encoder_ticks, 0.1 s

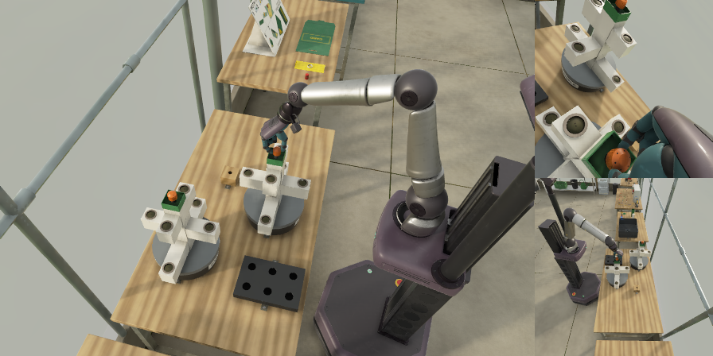R joints 19 25 9 91 16 45 -48, 565 -51 396, -20 -10 -98, 87 45 -22, 14, tips 15 26 124, 16 64 125, 7 45 62, -10 43 56, -22 42 51. Torso joints 708. Base. Camera 238 796 1359, 24 -58 -78, -91 -41 2
2261,2338,2152,3087,2225,2562,1507,14,15,26,124,16,64,125,7,45,62,-10,43,56,-22,42,51,708,0,0,2048

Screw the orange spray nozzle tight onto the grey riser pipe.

2063,2298,1962,3145,2088,2472,2025,0,17,38,121,17,51,121,7,45,62,-10,43,56,-21,42,51,708,0,0,2048
